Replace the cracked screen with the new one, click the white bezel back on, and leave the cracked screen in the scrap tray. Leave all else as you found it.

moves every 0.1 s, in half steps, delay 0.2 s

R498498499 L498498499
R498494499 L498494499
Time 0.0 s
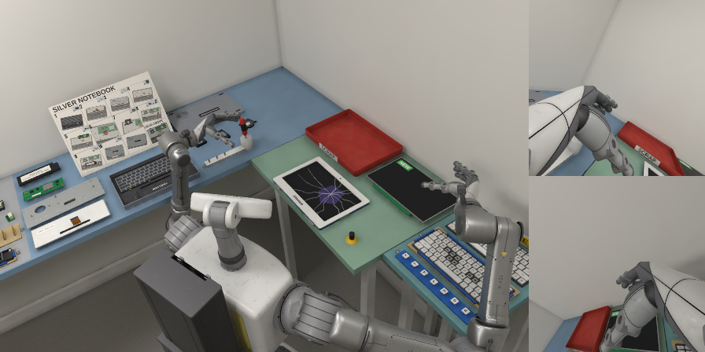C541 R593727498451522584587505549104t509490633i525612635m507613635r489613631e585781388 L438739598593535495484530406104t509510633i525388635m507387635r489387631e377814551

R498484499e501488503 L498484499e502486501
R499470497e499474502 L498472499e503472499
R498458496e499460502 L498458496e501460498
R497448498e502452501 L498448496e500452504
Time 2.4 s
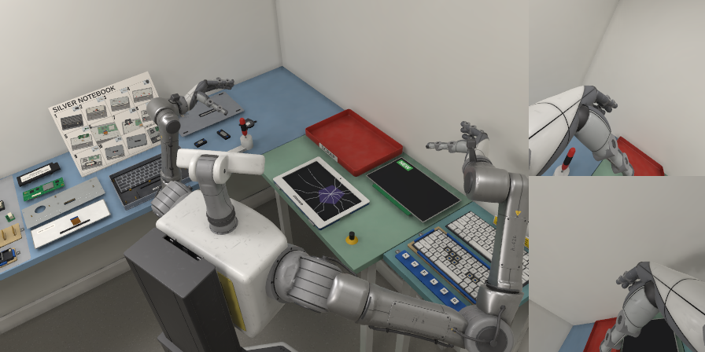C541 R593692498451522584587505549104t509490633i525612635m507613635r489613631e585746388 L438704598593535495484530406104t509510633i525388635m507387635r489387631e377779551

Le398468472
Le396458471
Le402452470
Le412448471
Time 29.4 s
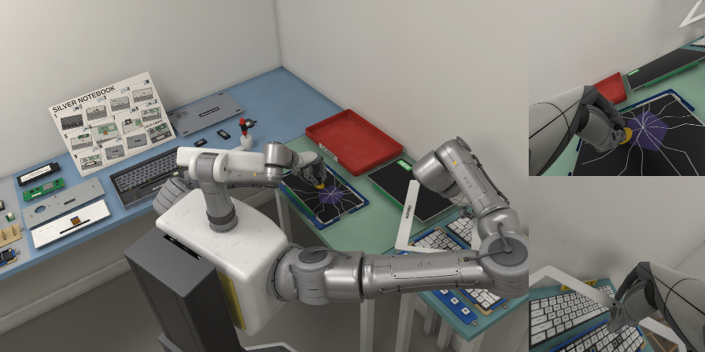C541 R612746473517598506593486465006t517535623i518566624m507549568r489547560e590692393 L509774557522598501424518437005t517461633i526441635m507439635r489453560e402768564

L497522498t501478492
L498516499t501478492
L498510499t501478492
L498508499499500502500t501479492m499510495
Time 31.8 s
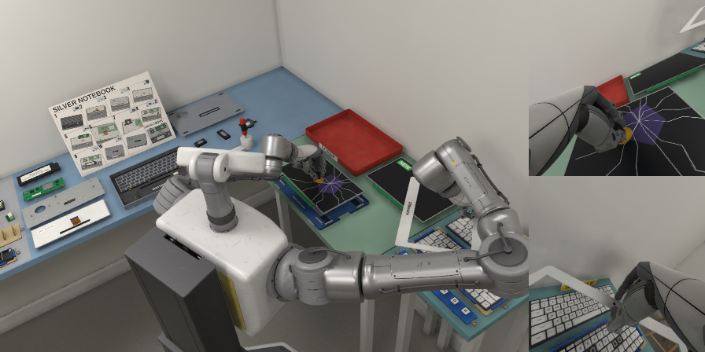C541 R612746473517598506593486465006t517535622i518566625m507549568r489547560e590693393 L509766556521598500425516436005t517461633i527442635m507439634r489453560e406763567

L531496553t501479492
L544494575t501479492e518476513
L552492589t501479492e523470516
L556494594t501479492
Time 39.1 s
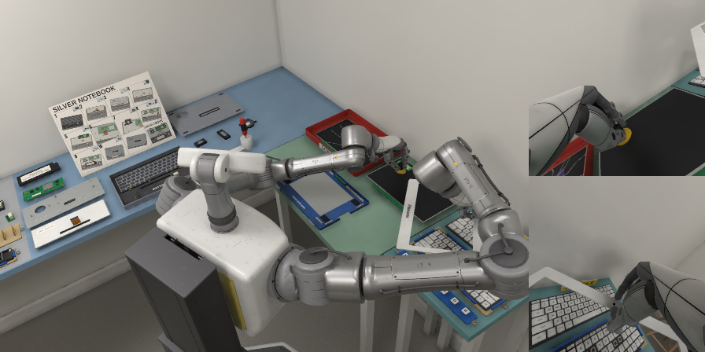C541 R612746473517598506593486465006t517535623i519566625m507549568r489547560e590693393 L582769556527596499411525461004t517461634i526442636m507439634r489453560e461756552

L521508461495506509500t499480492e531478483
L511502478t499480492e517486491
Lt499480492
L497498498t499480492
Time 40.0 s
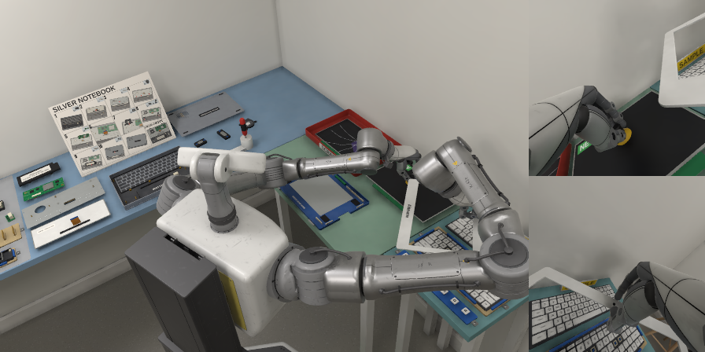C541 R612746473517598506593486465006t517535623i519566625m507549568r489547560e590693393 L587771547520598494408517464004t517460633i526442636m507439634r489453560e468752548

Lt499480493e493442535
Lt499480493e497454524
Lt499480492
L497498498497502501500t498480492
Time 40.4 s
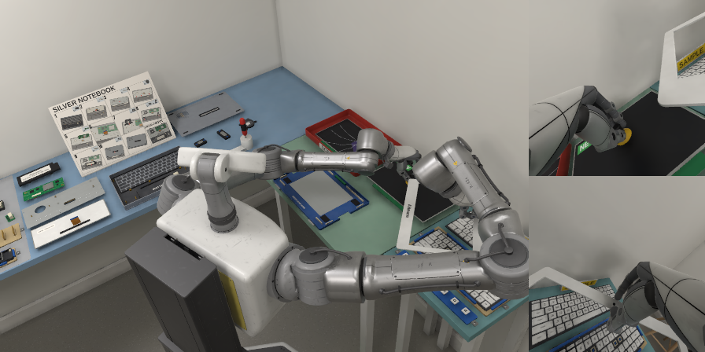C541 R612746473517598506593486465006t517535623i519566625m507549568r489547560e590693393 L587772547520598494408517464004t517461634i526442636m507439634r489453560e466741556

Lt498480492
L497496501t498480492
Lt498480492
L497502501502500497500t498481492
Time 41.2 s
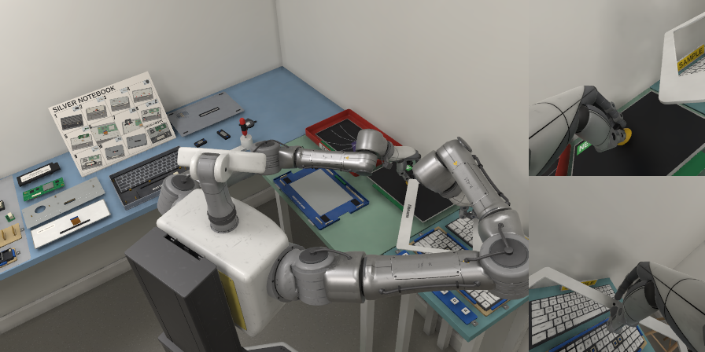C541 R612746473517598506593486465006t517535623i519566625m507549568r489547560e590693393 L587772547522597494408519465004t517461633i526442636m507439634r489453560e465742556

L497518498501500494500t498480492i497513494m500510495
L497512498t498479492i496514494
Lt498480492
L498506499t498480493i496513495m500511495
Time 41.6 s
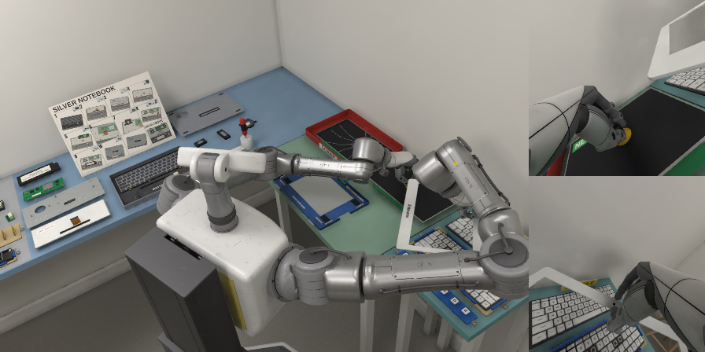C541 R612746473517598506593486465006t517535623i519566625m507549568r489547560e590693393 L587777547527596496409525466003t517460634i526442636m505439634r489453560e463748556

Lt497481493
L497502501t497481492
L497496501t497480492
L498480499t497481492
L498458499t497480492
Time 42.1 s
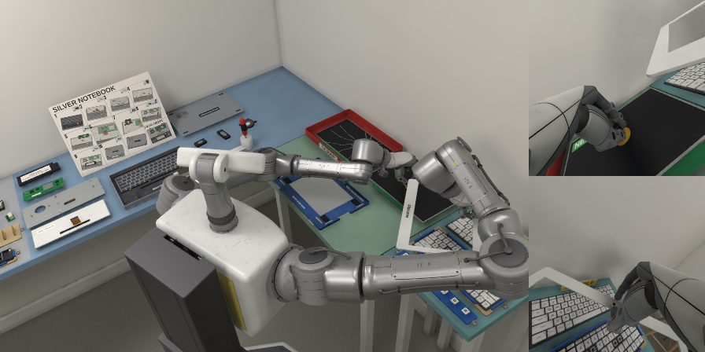C541 R612746473517598506593486465006t517535623i519566625m507549568r489547560e590693393 L587777547528596496410525466002t517460633i526443636m505439634r489453560e462748556

L497442498t497480492
L494440499t497480492
L496454500t497480492e507468509
Lt497480492
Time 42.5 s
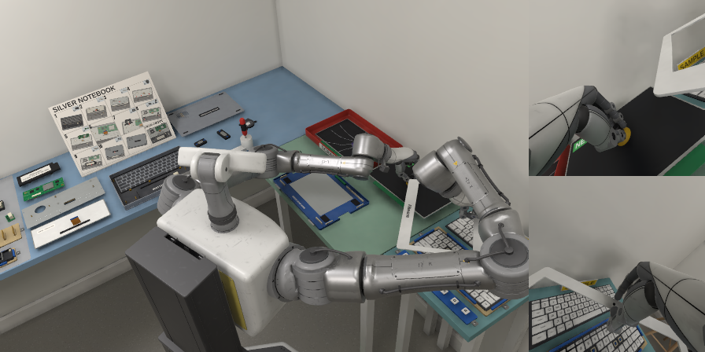C541 R612746473517598506593486465006t517535623i519566625m507549568r489547560e590693393 L587770546528596496409525465003t517460634i526443635m505440635r489453560e463744557

L498492499t497480492
Lt497480492
Lt496480492
Lt496480492
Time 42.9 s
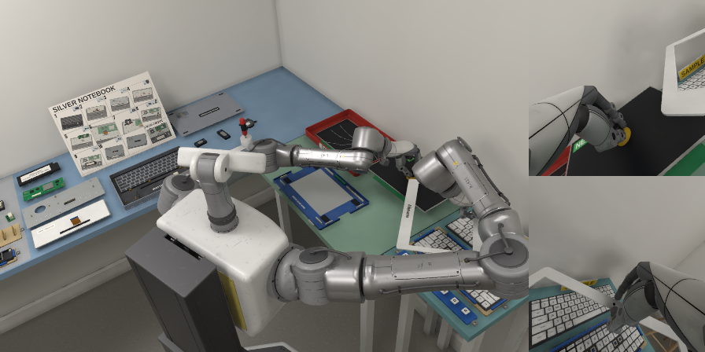C541 R612746473517598506593486465006t517535623i519566625m507549568r489547560e590693393 L587766547528596496409525465003t517460634i526444635m505440635r489453560e464741558

L487496499t496480492
L471498501t496480492
L447498508t496480492
L416496513501500503500t496480492
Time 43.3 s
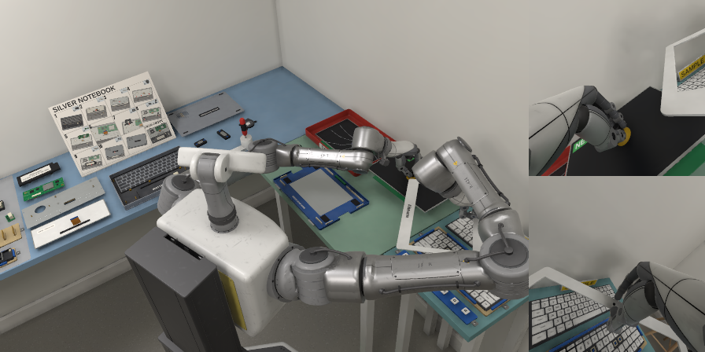C541 R612746473517598506593486465006t517535623i519566625m507549568r489547560e590693393 L586765546528596496409525465003t517460634i526444635m505439635r489453560e462742559

L394496514t496480492
L384496515501500503500t496480492
L381498513t495480492e404510541
L380498515501500503500t495480492e400502538
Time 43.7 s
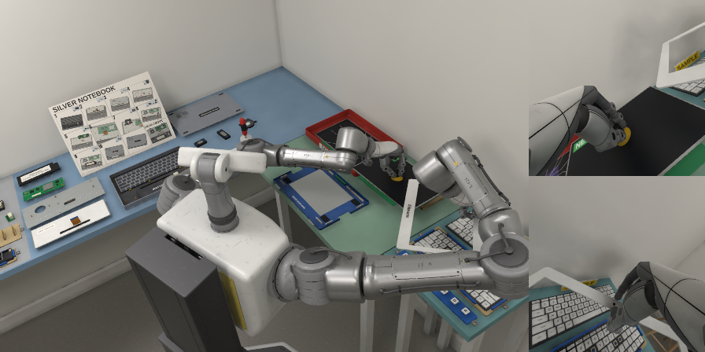C541 R612746473517598506593487465006t517535623i519566625m507549568r489547560e590693393 L571765549527596497409524465003t517460634i526444635m505440635r489453560e451745565

L380496515t495480492
Rt503510496 L380498515500500504500t495480492
Rt503510496 L380498515t495480492
Rt503510496 L381500516500500504500t495480492
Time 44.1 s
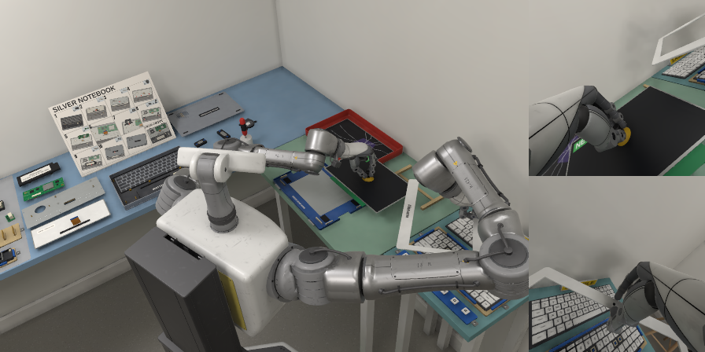C541 R612746473517598506593487465006t517535623i519566625m507549568r489547560e590693393 L547765551527596498409524465003t517461634i526444635m505440635r489453560e429747573

Rt503510496i501490495 L390506513t495480492
Rt503510496 L403514510501502503500t495480492
Rt503510497 L423524508501502503500t495480492e419494499
Rt503510497 L442534507t494480492
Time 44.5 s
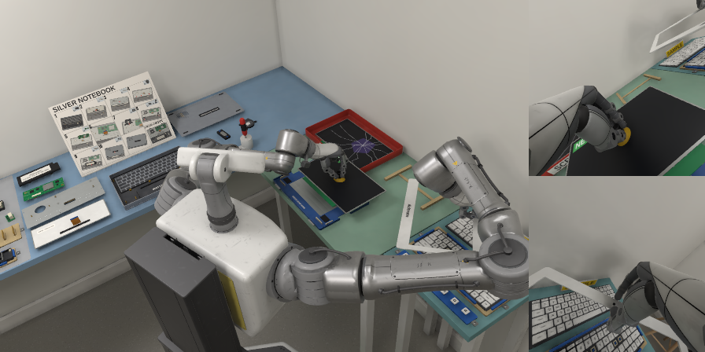C541 R612746473517598506593486465006t517535622i518566625m507549568r489547560e590693393 L521766554525597498409523465003t517461634i526444635m505440635r489453560e402747575

Rt503510497 L459534506t494480492
Rt503511496i501491496 L475526504t494480492
Rt503511496 L486514501t494480492
Rt503511496 Lt494480492
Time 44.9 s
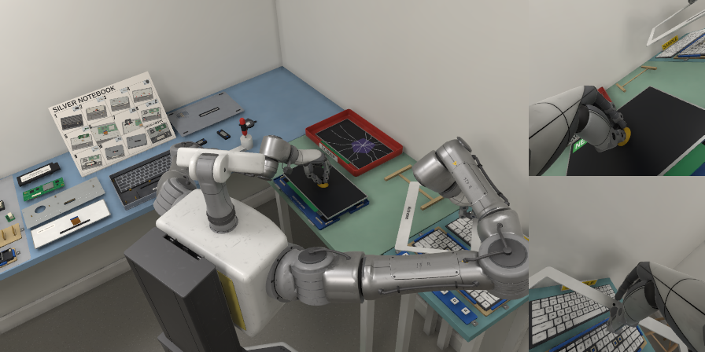C541 R612746473517598506593486465007t517534623i518566624m507549568r489547560e590693393 L511773556524597498409522466003t517461634i526444635m505440635r489453560e391748574

Rt503511496 Lt494480492
Rt503511496 Lt494480492
Rt503511496 Lt494480492
Rt503511496 L497500498t494480492
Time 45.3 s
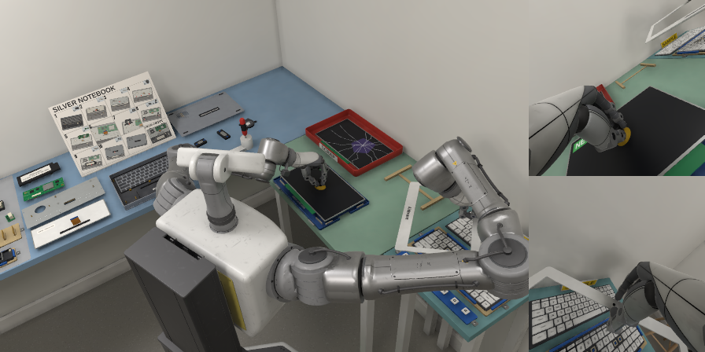C541 R612746473517598506593486465007t517534623i518566624m507549568r489547560e590693393 L510774556524597498409522466003t517461634i526444635m505440635r489453560e390749573

Rt503511496i501492497 L496504500499500497500t493480492
Rt503511496 L496508500499500495500t493480492
Rt503511496 L496508500t493480492
Rt503511495 L496508500t493480492
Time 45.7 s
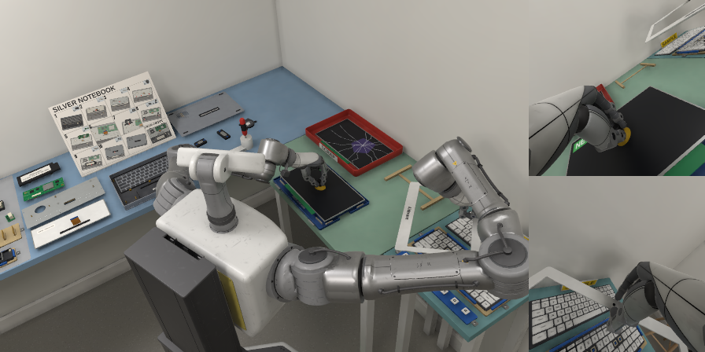C541 R612746473517598506593486465006t517535623i518566624m507549568r489547560e590693393 L509775556525597497409523466003t517461634i526444635m505440635r489453560e389750573

Rt503511495 L495504504t493480492
Rt503511496 L493502503t493480492
Rt503510496 L492498498503500499500t493480492
Rt503510497 L493500496503500502500t493480492m501511495
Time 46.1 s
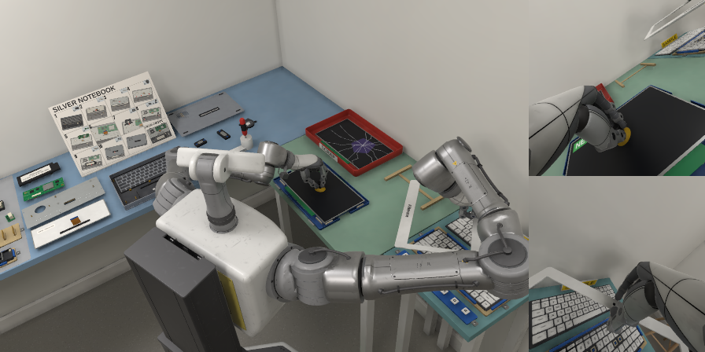C541 R612746473517598506593486465006t517535622i518566625m507549568r489547560e590693393 L509777557526596497409524466003t517461634i526444635m505440635r489453560e388751572

Rt503510496 L498502496500500504500t493480492
L499506497497500505500t493480492
L500506500498500503500t493480492m500510495
L498504499t493480492m499510496
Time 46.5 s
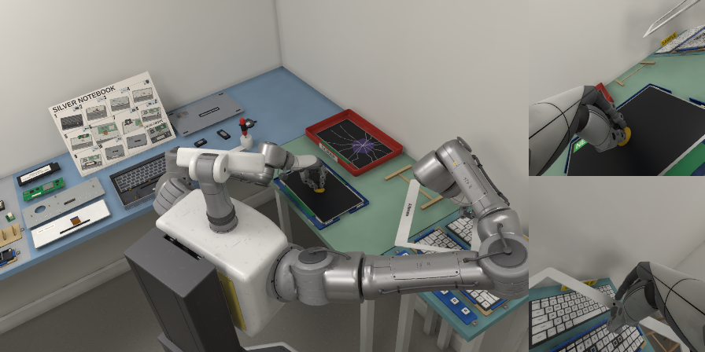C541 R612746473517598506593486465006t517535623i518566625m507549568r489547560e590693393 L508778556525597498409523466003t517461634i526444635m507439635r489453560e388751572

L498504499499500502500t493480492
Lt493480492
Lt493480492m500511495
Lt493480492
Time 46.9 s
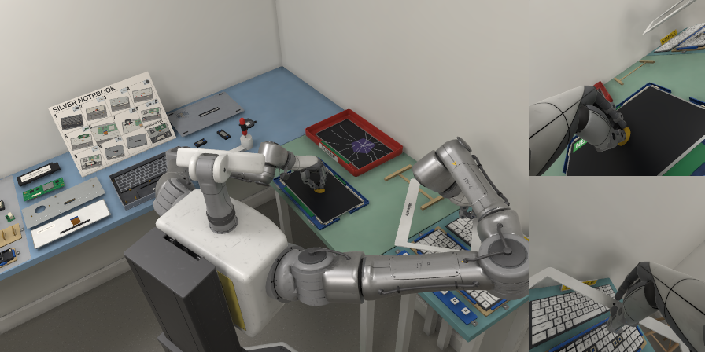C541 R612746473517598506593486465006t517535622i518566625m507549568r489547560e590693393 L509778556523597497409521465002t517460633i526444635m506439635r489453560e389751572

L500504500499500506500t493480492
L503504499496500514500t493480492m499510495
L506504501491500523500t493480492
L510504503489500531500t493479492
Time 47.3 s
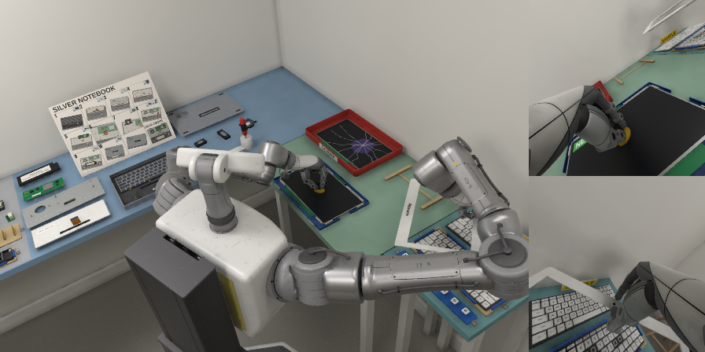C541 R612746473517598506593486465006t517535622i518566625m507549568r489547560e590693393 L509778556522598497408519465003t517461633i526444635m507440635r489453560e390750573

L511504504488500532500t493479492
L511506504488500535500t493478491i497510495
L510506503488500535500t493477491i497509496
L510506503488500535500t493476491i498508497m500508497
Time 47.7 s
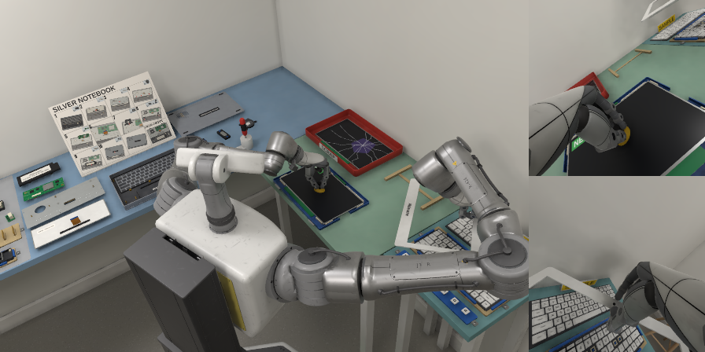C541 R612746473517598506593486465006t517535622i518566625m507549568r489547560e590693393 L510778557501599489407497465003t516462634i525446635m506441634r489453560e402740578

Rt503510496i502490495 L510506503487500534500t493475490i498506497
L511508504488500535500t493475490
L510506503489500533500t493475491
L508506502490500529500t493475490i498505498
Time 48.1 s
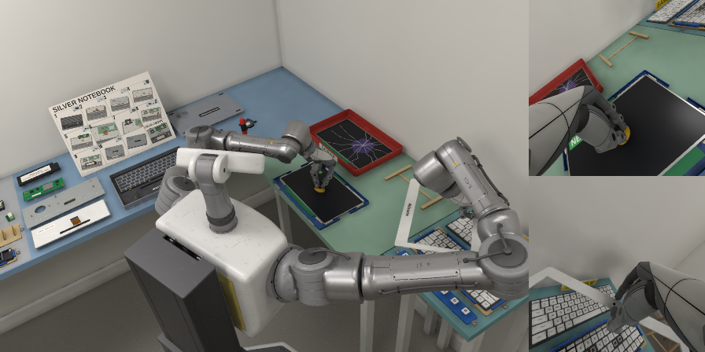C541 R612746473517598506593486465006t517535623i518566625m507549568r489547560e590693393 L511778557480596482409475466003t516464634i525448634m506441634r489453560e412734579

L504506500492500521500t493475491
Lt493475491
Lt493476490
Lt493476490i498507497
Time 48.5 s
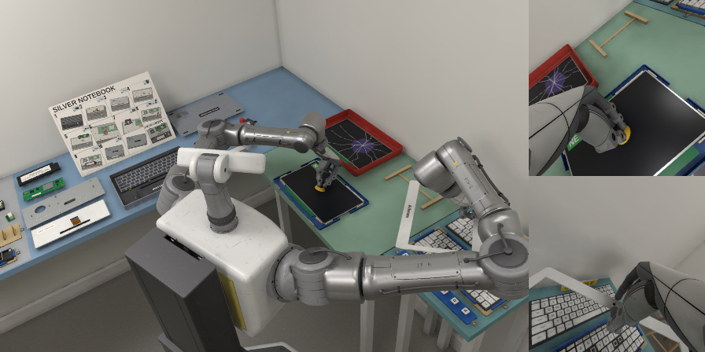C541 R612746473517598506593486465006t517535623i518566624m507549568r489547560e590693393 L513778557461589475417455468003t516462634i525446634m507440634r489453560e424730579

Lt493476490
L496502500t493476491
L495496497t493476491
L498484485500502496500t493476491
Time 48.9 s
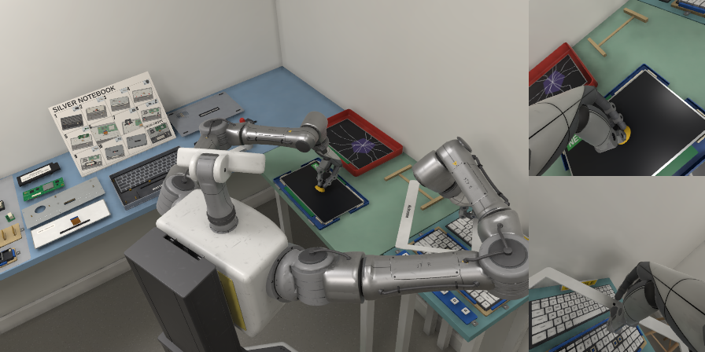C541 R612746473517598506593486465006t517535623i518566624m507549568r489547560e590693393 L513778557461589475417455468003t517462634i525446634m507440634r489453560e424730579

L504470465502504492500t493477491m500510496
L512464440503506488500t494484494i499505498m500508496
L520468416503508483500t494485494
L522480404504508481500t494484494m499508496e527506493
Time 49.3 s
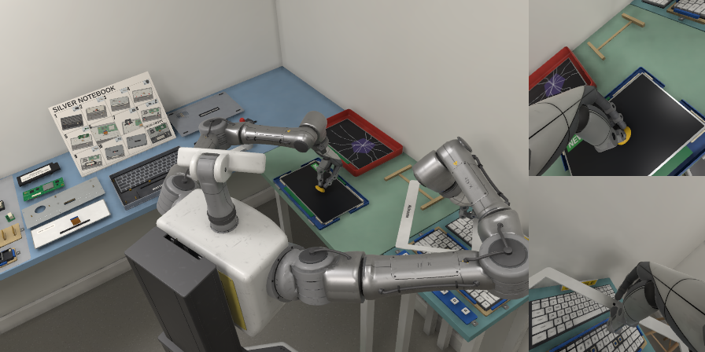C541 R612746473517598506593486465006t517535623i518566624m507549568r489547560e590693393 L514775554463590476415457469003t517461634i525445635m507439635r489453560e424729579

L524490398505510480500t494483494m499509496e538516488
L523494395503510479500t495481493m499510495
L524498393503510479500t495478492i498507497m499511495
L523498395502510480500t495478492
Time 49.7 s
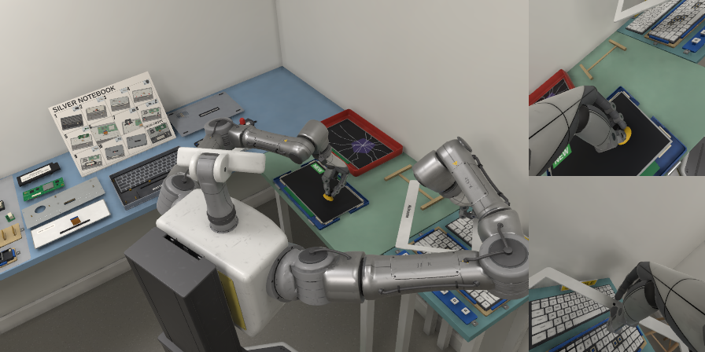C541 R612746473517598506593486465006t517535623i518566624m507549568r489547560e590693393 L520771533475595482408471474003t517461634i526445635m507438635r489453560e431732577

L523498395502510480500t495478491m499512494
L520502400503510479500t495478491i497507497
L519510409504510477500t495478491m499513494
L513522427503508479500t495478491
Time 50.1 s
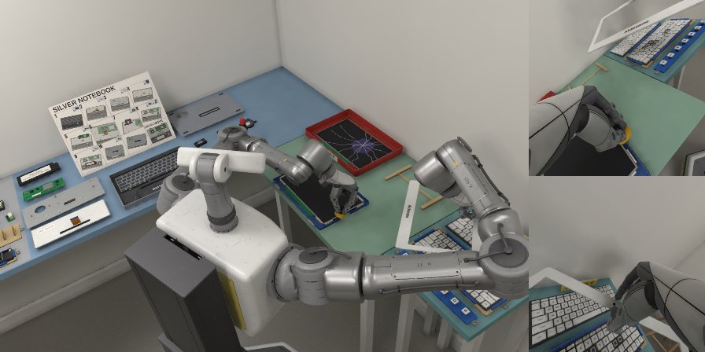C541 R612746473517598506593486465006t517535623i518566624m507549568r489547560e590693393 L526771512488598486403485480003t517461634i526445635m507438635r489453560e443738571

L507534449503506483500t495478492
L502536469501506487500t495478492
L500532484t495478492
L500522493500502496500t495478491
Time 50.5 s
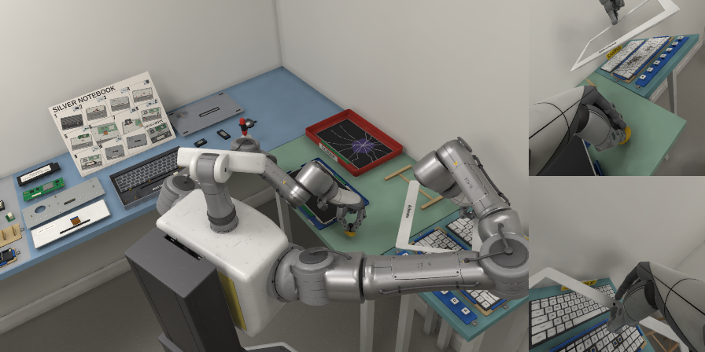C541 R612746473517598506593486465006t517535623i518566624m507549568r489547560e590693393 L529775499499599490401498485003t517461634i525445635m507438635r489453560e447746566

L498514496t495478491
L498506499t497489496i499504499m499507497
L497502501t500501500i500501500m500501500
Li500499500m500499500
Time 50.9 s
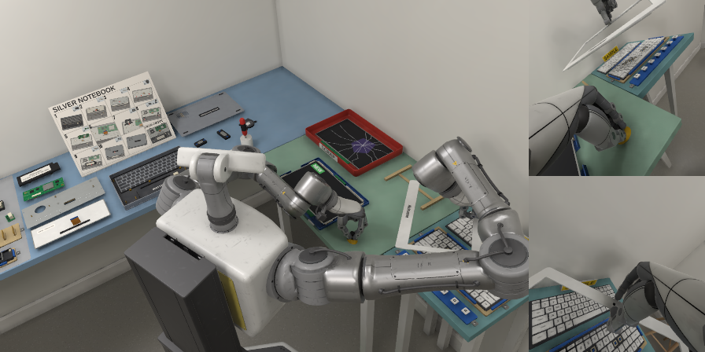C541 R612746473517598506593486465006t517535623i518566624m507549568r489547560e590693393 L530780497503599490401502487003t517461634i526445635m507438635r489453560e446751565

hold
Lt500499500i500498500m500499500
Lt500500499i500498500m500499500
Lt499504500i500494500m500495500
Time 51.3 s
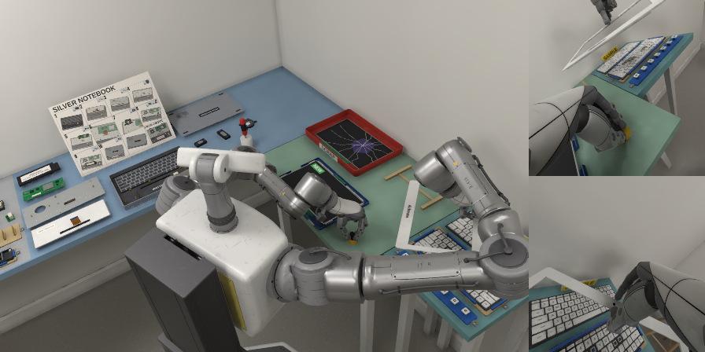C541 R612746473517598506593486465006t517535623i518566624m507549568r489547560e590693393 L530780497503599490401502487007t516463634i526444635m507437636r489453560e446751565

Lt499508499i501485499m500491499r500502505
Lt499509500i501483500m500491499r500503507
Lt499504500i500491501m500497500r500502508
Lt500499500r500501506
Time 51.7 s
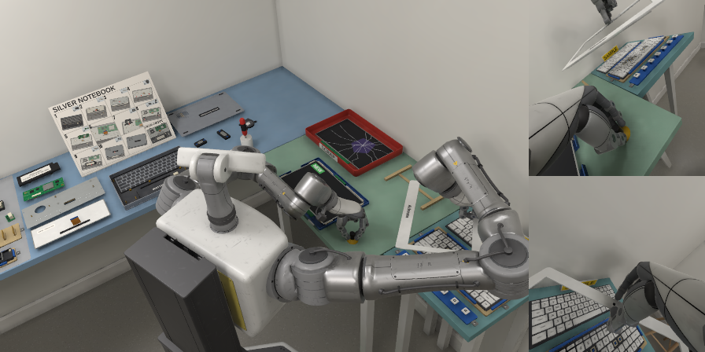C541 R612746473517598506593486465006t517535623i518566624m507549568r489547560e590693393 L530781497503599490401502487020t515469634i526434634m507430635r489455563e446751565

Li499502500r500500504
L498496499t499503500i500497500m500496500
L498492499i500496500r500500501
L497478501
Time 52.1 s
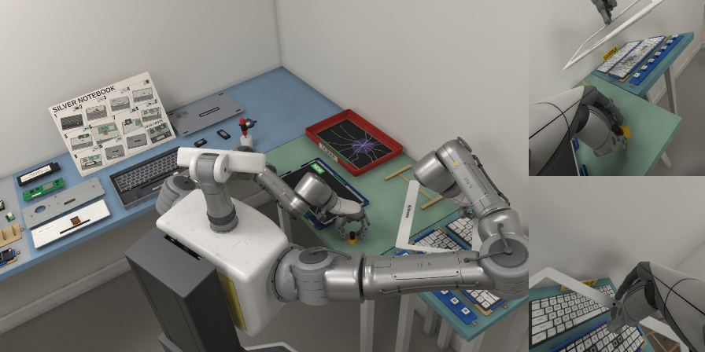C541 R612746473517598506593486465006t517535623i518566624m507549568r489547560e590693393 L530781497503599490401502487025t515470634i526428635m507429635r489456570e446751565

L493462503
L487452518498500499500e489462522
L476452540497502498500
R493496508500498500500 L464464565496502495500
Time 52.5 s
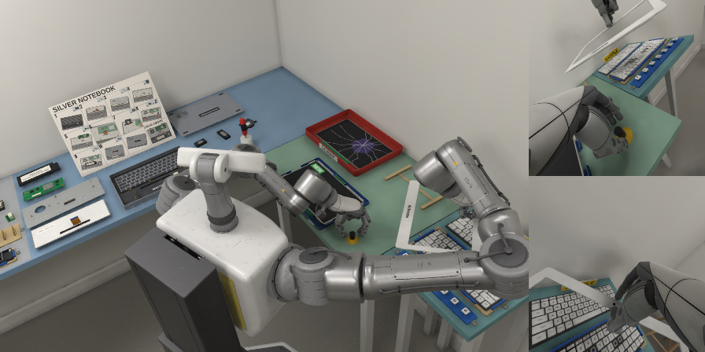C541 R612746473517598506593486465006t517535623i518566624m507549568r489547560e590693393 L530777497503599490401502487033t515474634i526424635m507424635r489456571e447749565

R487496522503494499500 L453480584496504495500
R480494546504490500500 L446490598494504494500
R470494570505484499500 L444494602493504496500
R463494590507480500500 L444496602493504496500
